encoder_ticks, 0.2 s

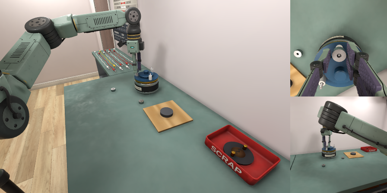R joints -52 114 89 81 66 94 -155, 780 85 128, 0 0 -100, 82 57 0, 30. Torso joints 585. Base. Camera 319 -465 403, 58 61 -54, 71 -70 -4
1455,3347,3061,2974,2802,3122,285,30,585,0,0,2048

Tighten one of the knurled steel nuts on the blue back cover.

1454,3347,3061,2976,2803,3122,285,18,585,0,0,2048
